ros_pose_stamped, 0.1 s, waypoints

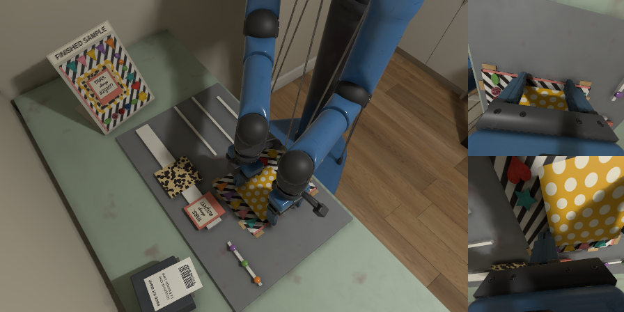R 484 194 835, 14 -3 -99, 0 100 -3, 2. L 443 339 837, 0 2 -100, 100 1 0, 76. Base. Camera 768 560 1692, -32 -43 -84, -81 59 0
right_pose: {position: {x: 0.4842, y: 0.1940, z: 0.8351}, orientation: {x: 0.000, y: 0.998, z: -0.013, w: 0.069}}
right_gripper: {position: 0.0022}
left_pose: {position: {x: 0.4431, y: 0.3395, z: 0.8366}, orientation: {x: -0.703, y: -0.711, z: -0.006, w: 0.006}}
left_gripper: {position: 0.0765}
base: {forward: 0.0000, left: 0.0000, turn_left: 0.000}

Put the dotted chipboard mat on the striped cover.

right_pose: {position: {x: 0.4775, y: 0.1992, z: 0.8375}, orientation: {x: -0.002, y: 0.998, z: -0.002, w: 0.071}}
right_gripper: {position: 0.0069}
left_pose: {position: {x: 0.4371, y: 0.3343, z: 0.8369}, orientation: {x: -0.702, y: -0.712, z: 0.000, w: 0.002}}
base: {forward: 0.0005, left: 0.0002, turn_left: 0.000}
